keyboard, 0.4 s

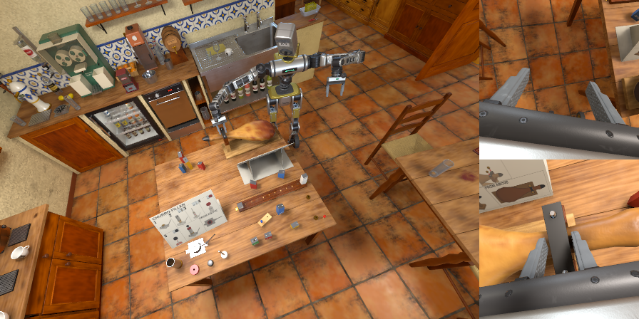R -297 1161 1015, 15 89 -43, -94 0 -33, 37. L 535 1039 1163, -3 87 -50, -100 -1 4, 85. Base. Camera 1421, -12 83 54, 99 14 0

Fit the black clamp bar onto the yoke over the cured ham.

R> a2 r15 w7 x1
